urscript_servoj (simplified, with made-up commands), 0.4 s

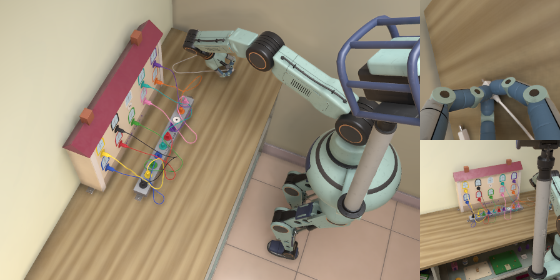R joints 16 68 52 -26 80 -39, 493 -276 818, -51 -33 -79, 67 43 -61, 2, tips 0 -5 140, 11 2 143, -11 2 143. Torso joints 288. Base. Camera 185 946 2420, 14 -47 -87, -93 -36 4
servoj([0.2863, 1.1889, 0.9087, -0.4572, 1.3971, -0.6777])
rq_move(251)
set_thumb([0.000, -0.005, 0.140])
set_index([0.011, 0.002, 0.143])
set_middle([-0.011, 0.002, 0.143])
set_torso([0.288])
set_base([0.000, 0.000, 0.0000])

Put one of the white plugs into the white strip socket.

servoj([0.2873, 1.1488, 0.9318, -0.4561, 1.4114, -0.6861])
rq_move(223)
set_thumb([0.000, 0.008, 0.131])
set_index([-0.019, -0.009, 0.119])
set_middle([0.019, -0.010, 0.119])
set_base([0.000, 0.000, -0.0001])
